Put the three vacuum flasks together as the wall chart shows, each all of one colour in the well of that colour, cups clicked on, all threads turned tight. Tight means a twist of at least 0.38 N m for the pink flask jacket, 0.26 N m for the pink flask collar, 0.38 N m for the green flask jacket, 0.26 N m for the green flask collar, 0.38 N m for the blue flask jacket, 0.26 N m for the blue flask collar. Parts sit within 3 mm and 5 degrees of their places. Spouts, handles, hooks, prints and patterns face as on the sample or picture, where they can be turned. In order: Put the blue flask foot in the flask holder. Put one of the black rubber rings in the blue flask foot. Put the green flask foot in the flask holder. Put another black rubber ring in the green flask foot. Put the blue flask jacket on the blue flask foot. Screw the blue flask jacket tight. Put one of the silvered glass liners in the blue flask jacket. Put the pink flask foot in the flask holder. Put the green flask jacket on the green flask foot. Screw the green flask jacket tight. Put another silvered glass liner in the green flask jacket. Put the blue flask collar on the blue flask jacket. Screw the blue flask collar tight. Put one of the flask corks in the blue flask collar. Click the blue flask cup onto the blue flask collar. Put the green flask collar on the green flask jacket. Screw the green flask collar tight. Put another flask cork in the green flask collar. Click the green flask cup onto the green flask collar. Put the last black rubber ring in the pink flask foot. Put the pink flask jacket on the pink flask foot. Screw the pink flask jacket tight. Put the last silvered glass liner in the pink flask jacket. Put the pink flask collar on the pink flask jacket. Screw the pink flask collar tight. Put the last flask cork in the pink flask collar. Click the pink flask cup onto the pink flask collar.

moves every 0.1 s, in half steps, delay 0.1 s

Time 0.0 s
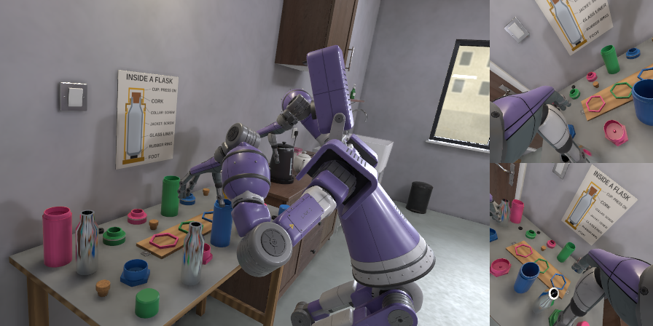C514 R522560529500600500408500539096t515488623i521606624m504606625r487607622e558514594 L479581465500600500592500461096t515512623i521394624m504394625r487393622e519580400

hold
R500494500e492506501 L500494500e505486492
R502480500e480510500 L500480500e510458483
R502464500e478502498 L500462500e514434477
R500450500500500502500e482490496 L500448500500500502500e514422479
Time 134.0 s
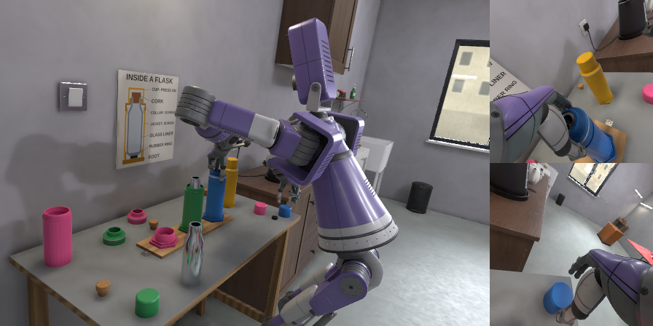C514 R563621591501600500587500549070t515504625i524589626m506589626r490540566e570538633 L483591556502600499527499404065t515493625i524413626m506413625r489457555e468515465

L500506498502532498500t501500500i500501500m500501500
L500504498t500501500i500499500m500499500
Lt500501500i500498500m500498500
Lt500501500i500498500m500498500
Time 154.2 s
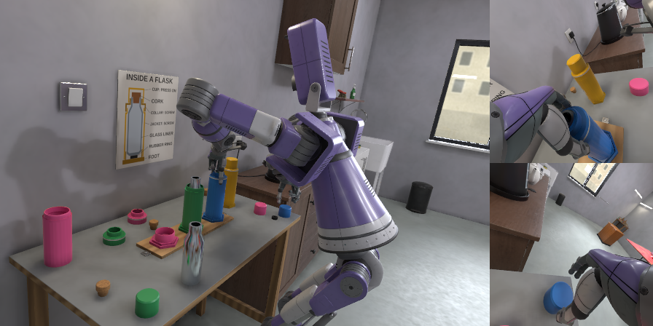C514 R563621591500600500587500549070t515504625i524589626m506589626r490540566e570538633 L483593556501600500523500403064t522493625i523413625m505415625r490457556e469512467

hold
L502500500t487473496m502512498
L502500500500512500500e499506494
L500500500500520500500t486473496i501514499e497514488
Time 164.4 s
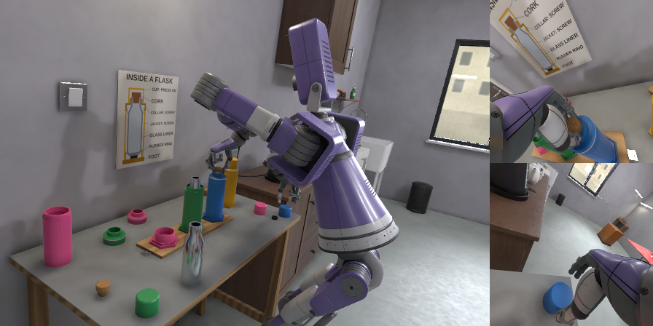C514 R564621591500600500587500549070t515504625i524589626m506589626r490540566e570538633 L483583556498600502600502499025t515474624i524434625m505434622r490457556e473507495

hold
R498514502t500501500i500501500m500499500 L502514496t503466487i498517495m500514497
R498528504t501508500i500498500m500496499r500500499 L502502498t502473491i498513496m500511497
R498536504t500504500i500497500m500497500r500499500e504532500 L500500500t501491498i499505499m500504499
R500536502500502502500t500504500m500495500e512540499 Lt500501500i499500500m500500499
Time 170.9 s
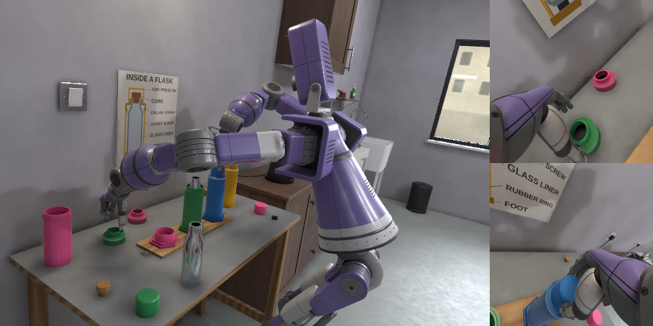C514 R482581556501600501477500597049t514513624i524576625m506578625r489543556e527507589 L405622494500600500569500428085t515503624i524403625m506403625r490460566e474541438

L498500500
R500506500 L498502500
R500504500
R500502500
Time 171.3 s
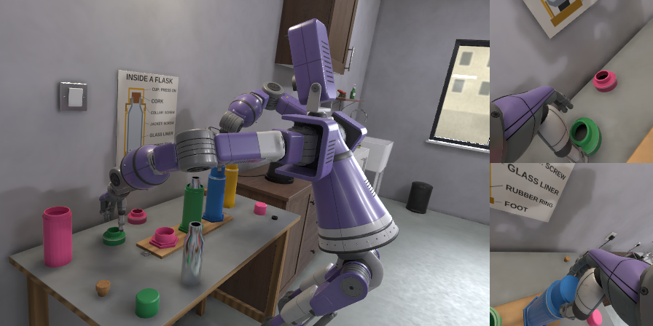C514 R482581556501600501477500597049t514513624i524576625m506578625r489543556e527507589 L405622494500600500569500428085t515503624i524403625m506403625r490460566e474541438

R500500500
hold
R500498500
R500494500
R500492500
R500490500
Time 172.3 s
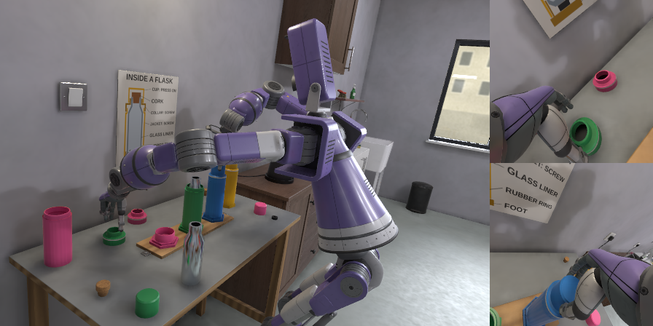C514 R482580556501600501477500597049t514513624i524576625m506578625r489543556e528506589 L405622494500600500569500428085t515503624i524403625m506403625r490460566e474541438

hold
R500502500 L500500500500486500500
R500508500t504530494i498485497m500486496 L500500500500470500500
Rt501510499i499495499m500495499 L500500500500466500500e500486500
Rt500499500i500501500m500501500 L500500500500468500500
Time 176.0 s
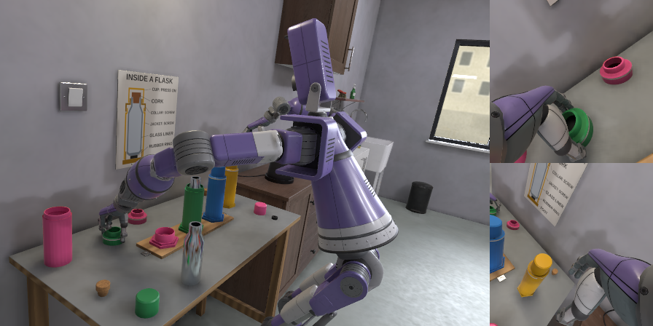C514 R517566617500600499403500525070t515504624i523589626m506589626r490540566e613525633 L405635494500600500586500448071t515495624i524409626m506409625r490460566e472544443

Lt499500500i500505500m500505500
Lt500501500i500506500m500499500
Lt500489500i500503500m500504500r500500499
Lt501477499i499506500m500508499r500500497
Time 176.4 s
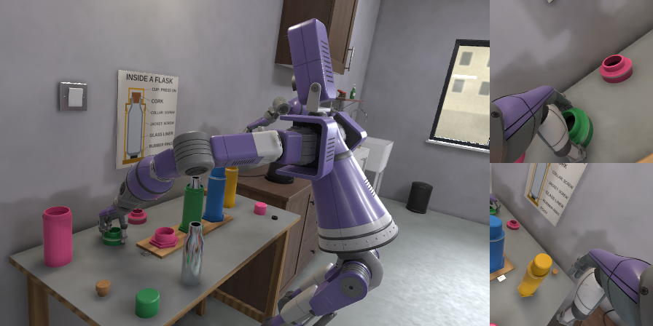C514 R517566617500600499403500525070t515504624i523589626m506589626r490540566e613525633 L405635494500600500586500448069t515496624i524413625m506412625r490460566e472544443

Lt502469497i499511500m500513498
Lt502472497i499513500r500500497
L500498500t502472496i499514500m500514498r500500497
L500494500
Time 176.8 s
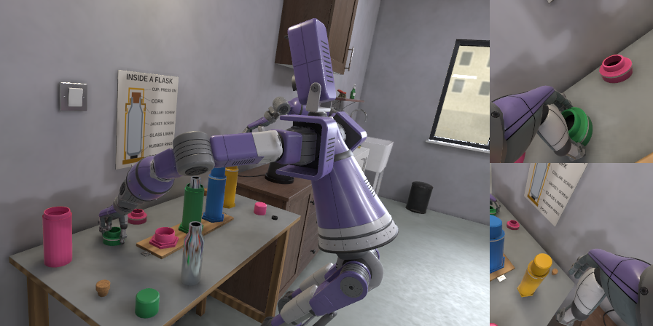C514 R517566617500600499403500525070t515504624i523589626m506589626r490540566e613525633 L405635494500600500586500448065t515492625i524412625m506412625r490460563e472544443

L500480500500488500500r500500497
L502464500500474500500
L506442505500468500500r500499497
L511426507500468500500
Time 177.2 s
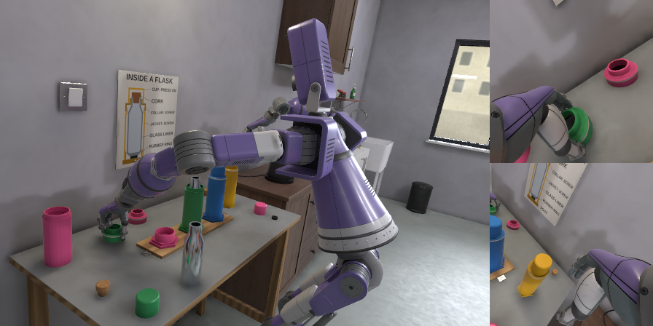C514 R517566617500600499403500525070t515504624i523589626m506589626r490540566e613525633 L405630494500600500591500459065t515492624i524412626m506412625r490460559e474541439

L523414512500468500500
L536414518498468500500r500499498
L546420525498468500500e505470490
L553424532500468500500
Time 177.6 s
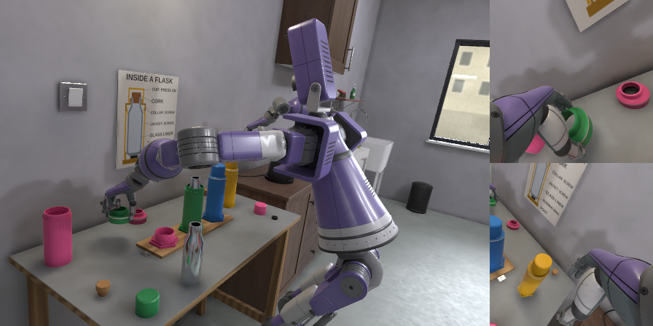C514 R517566617500600499403500525070t515504624i523589626m506589626r490540566e613525633 L411612497500600500598500482065t515492624i524412626m506412625r490458557e476536434

L559432532500470498500
L563436535500470498500
L569442537498470498500
L570448539498470498500
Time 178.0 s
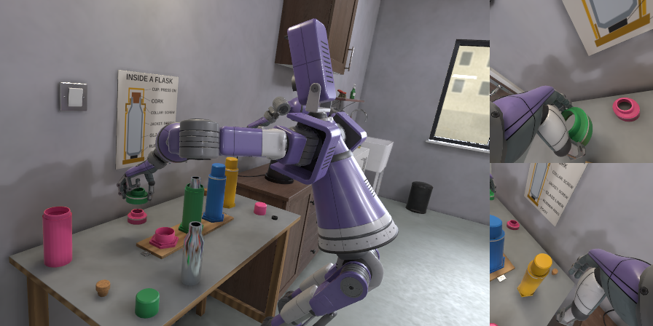C514 R517566617500600499403500525070t515504624i523589626m506589626r490540566e613525633 L424597504499600501600501506065t515492624i524412626m506412625r490458556e475531436

L572450540498468498500e480470542
L572450542498468498500e477464552
L572452542498470496500
L576452542500470496500
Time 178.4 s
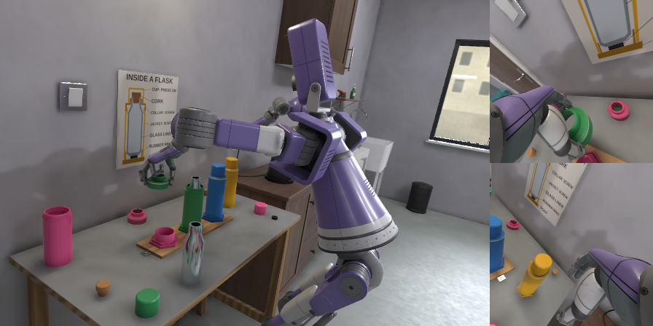C514 R517566617500600499403500525070t515504624i523589626m506589626r490540566e613526633 L439585512499600500596501529065t515492624i524412626m506412625r490458556e471525447

L578452542500468498500
L578458542498468498500e488448579
L578472542498470496500e497432586
L570488539498470496500e503438585
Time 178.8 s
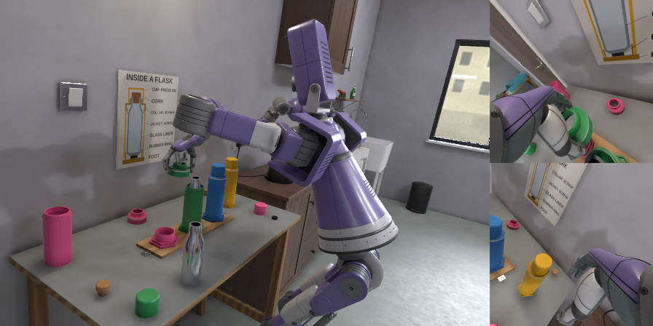C514 R517565617500600500403500525070t515504624i523589626m506589626r490540566e613525633 L455575521499600501586501551065t515492624i524412626m506412625r490458556e469515462

L551512527498468498500e504460575
L529526515498470498500e503478553
L512520505500482498500e501492526
L502508502500494498500
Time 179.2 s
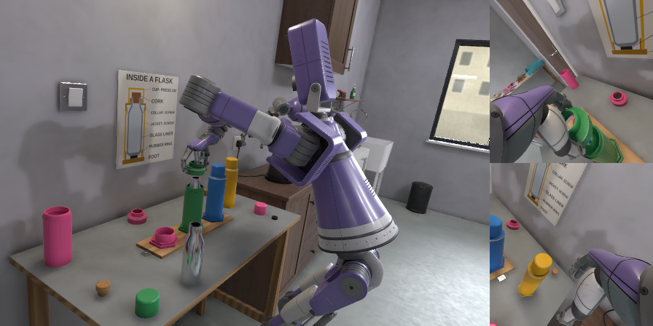C514 R517566618500600499403500525070t515504624i523589626m506589626r490540566e613525633 L465578526499600500573501568065t515492624i524412626m506412625r490458556e470509474

L500502500
hold
hold
L502502502502500500500
L504504502504500500500e504490500
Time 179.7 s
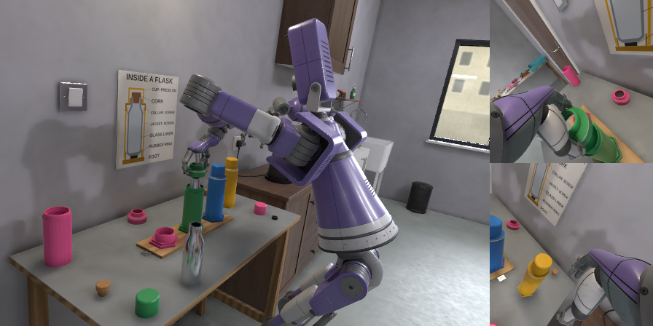C514 R517566618500600499403500525070t515504624i523589626m506589626r490540566e613525633 L465578526500600500572500569065t515492624i524412626m506412625r490458556e469509474

L504506500e506486503
L502508500e506486505
L500514500
L500520500
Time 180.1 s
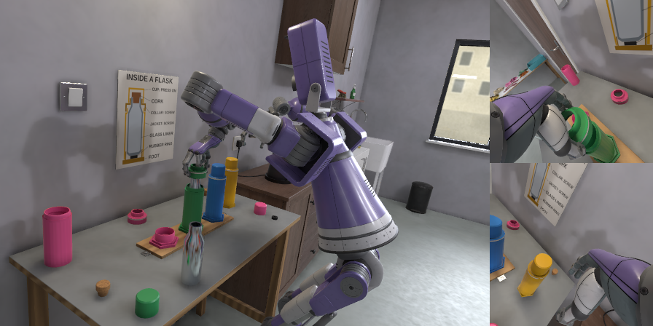C514 R517566617500600499403500525070t515504624i523589626m506589626r490540566e613525633 L466580526500600502572499569065t515492624i524412626m506412625r490458556e470507475

L500526500t502473496i497515499r500499500
L500530500
L500530500
L500528500
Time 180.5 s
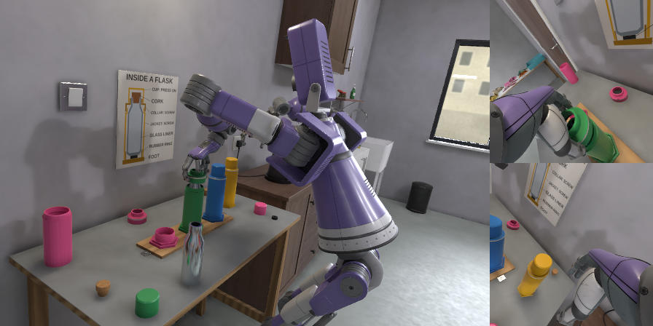C514 R517566617500600499403500525070t515504624i523589626m506589626r490540566e613525633 L466586526500600501572499569065t516492624i523412625m506412625r490457556e469510476

L500524500502500502500
L500518500
L500514500500500500500
L500510500
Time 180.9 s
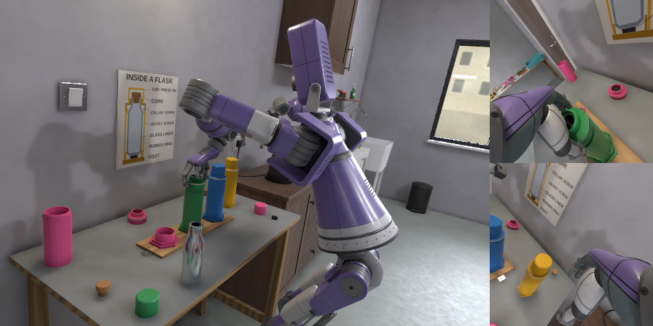C514 R517566617500600499403500525070t515504624i523589626m506589626r490540566e613525633 L465591526499600502572499569065t516492624i523412625m506412625r490457556e468513477

L502506500
hold
L502506500
hold
L502506500500506498500
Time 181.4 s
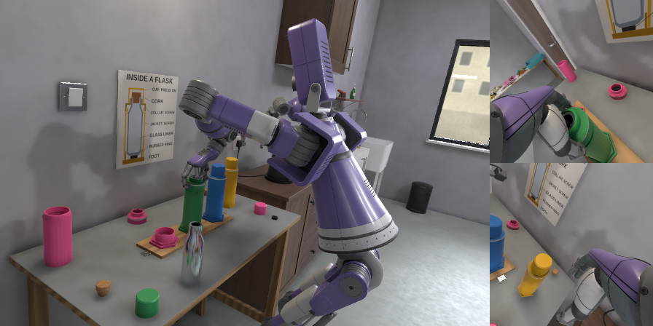C514 R517566617500600499403500525070t515504624i523589626m506589626r490540566e613525633 L465591526499600502572500569065t516492624i523412625m506412625r490457556e468513477

L502506500500540498500e502492478
L500506498500576498500t500473496i499515499m501514498
L502508498502598498500
L502508498502610498500e509524390
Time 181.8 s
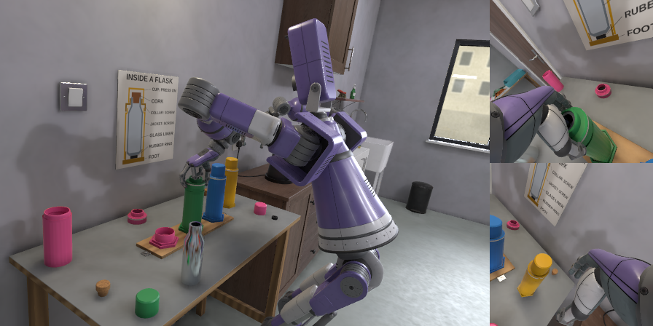C514 R517566618500600499403500525070t515504624i523589626m506589626r490540566e613525633 L465591526500600502596499528065t516492624i523412625m506412625r490457556e469512467

L502506498500612498500e516552369
L500506496500612500500
L500508496500610500500
L500508498500602498500e541522410
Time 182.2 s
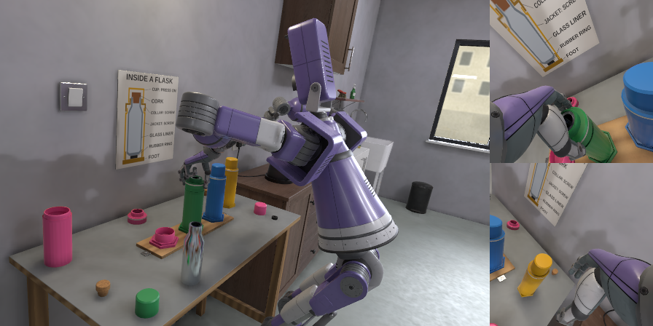C514 R517566617500600499403500525070t515504624i523589626m506589626r490540566e613525633 L465591526501600501586499449065t515492624i523412625m506412625r490457556e474521441

L500508496500592498500e535516437
L500508496500582498500e524508458
L500508498500574498500e512504481
L500508498500572498500e503518492
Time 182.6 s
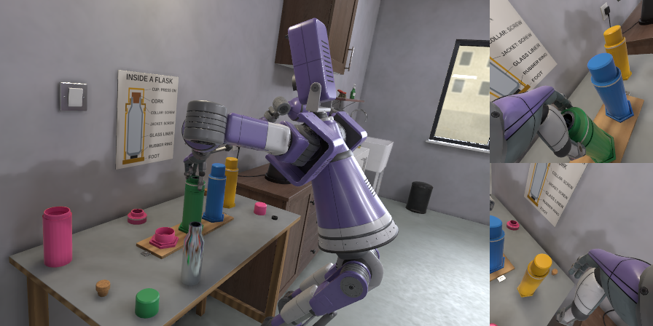C514 R517566618500600499403500525070t515504624i523589626m506589626r490540566e613525633 L465591526502600500541499409065t515492624i523412625m506412625r490457556e480522432

L498508498500574498500e496528496
L498508498500572498500e489534507
Re498508502 L498508498500578498500e482540520
L498506498500590500500e474538536
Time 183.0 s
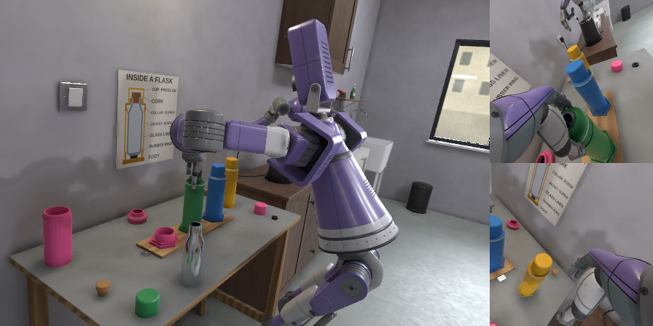C514 R518566617500600499403500525070t515504624i523589626m506589626r490540566e613526633 L465591526502600499487499401065t515492624i523412625m506412625r490457556e478529433

L498508500500596500500
L500508500498598498500
L500506500498584498500t500483499i499508500m500508499
L500504500500546498500t500497500i500501500m500502500
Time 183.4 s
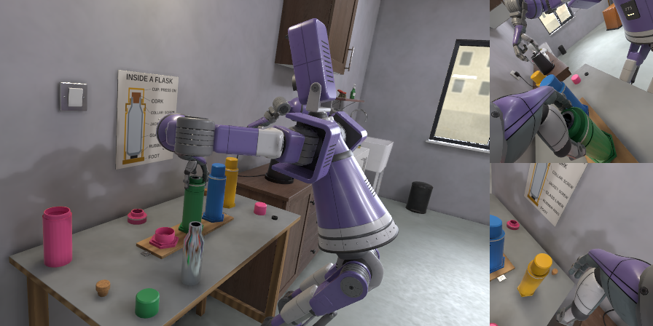C514 R517566618500600499403500525070t515504624i523589626m506589626r490540566e613525633 L465591526501600498428500431065t515492624i523412625m506412625r490457556e471533445

L500504500500514500500t500501500i500499500m500499500
Lt500501500i500498500m500498500
Lt500501500i500498500m500498500
Lt500502500i500498500m500498500
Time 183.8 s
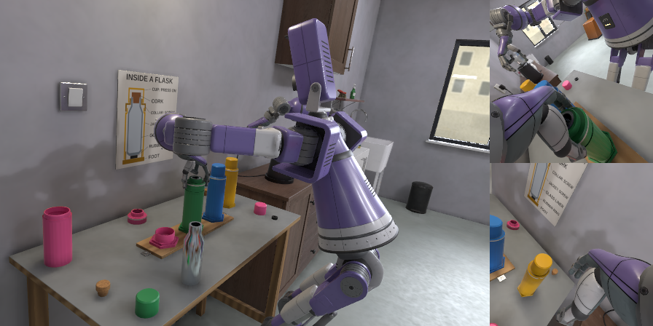C514 R517566617500600499403500525070t515504624i523589626m506589626r490540566e613525633 L465592526501600498424500435070t516495624i523410625m506410625r490457556e470533447

Lt500509500i500494500m500493500r500501503
Lt499507500i500496500m500495500r500502506
L500500500500480500500t499504500i500498500m500498500r500503507
L500500500500446500500r500501505e518490460
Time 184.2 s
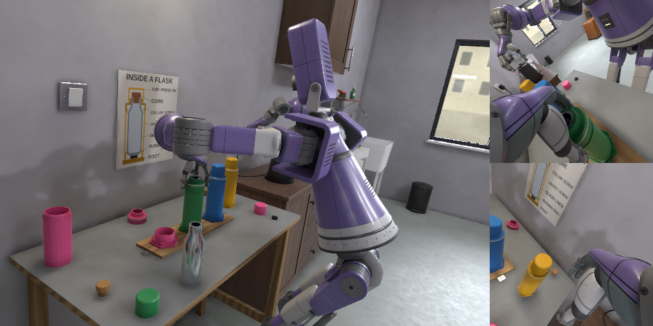C514 R517566618500600499403500525070t515504624i523589626m506589626r490540566e613525633 L465592526501600498428499431082t515502624i524405625m506404625r490459561e471533446

L500500498500420500500t500499500r500500504
L500500498500410502500r500500503
L500500498500410502500t500499500
L500500500502414500500
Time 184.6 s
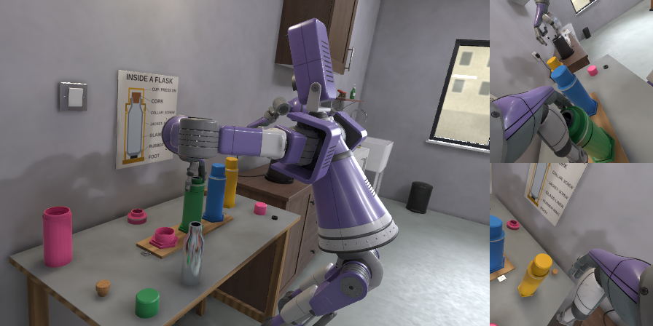C514 R517566617500600499403500525070t515504624i523589626m506589626r490540566e613525633 L465592526501600498482498402080t515501624i524405625m506405625r490460566e477532433

L502500502502416500500
L502500500500420500500
L500500500500422500500
L500500502500420500500
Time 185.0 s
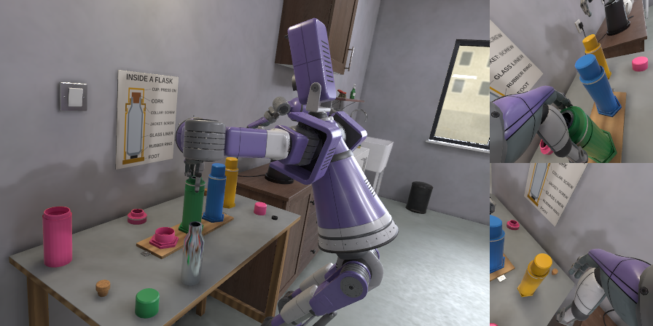C514 R517566617500600499403500525070t515504624i523589626m506589626r490540566e613525633 L465592526502600499541499409080t515500624i524405625m506405625r490460566e480532430

L500500502500412502500e476494534
L498500502500400502500
L498498502500394502500
L500498502500390502500e451490608
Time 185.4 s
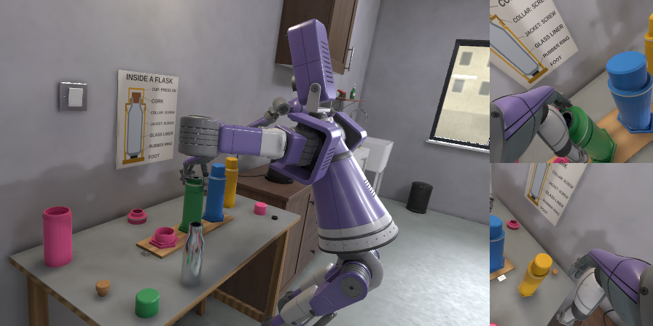C514 R517566617500600500403500525070t515504624i523589626m506589626r490540566e613526633 L465592526501600501591499459080t515500624i524405625m506405625r490460566e473531442

L500500502498390502500
L500500502498390500500e468496619
L502502500496396500500e479476606
L500500500496408500500t500499500i500502500m500501500e494450596
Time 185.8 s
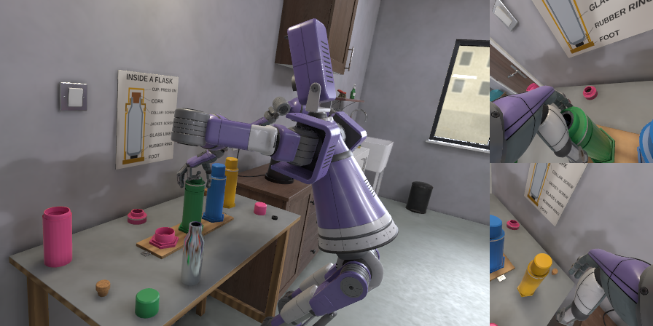C514 R517566618500600500403500525070t515504624i523589626m506589626r490540566e613526633 L465592526500600501593499537080t515500624i524405625m506405625r490460566e466528465

L500500500496430500500t500494500i500507500m500505500e501448568
L500500500498452500500m500505500e504460543
L500500500498474500500t500495500i500505500m500505500
Lm500501500
